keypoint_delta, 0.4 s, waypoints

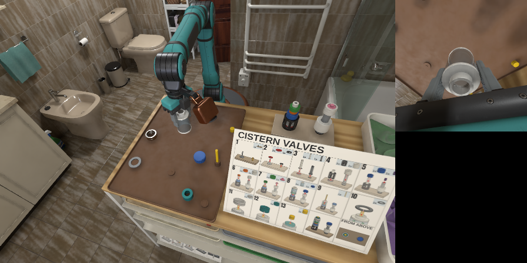R -121 565 576, 0 100 0, 67 0 75, 56. Base. Camera 737, -8 74 66, 99 11 0

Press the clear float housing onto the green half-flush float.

R635420516509501508493500491 B500500500
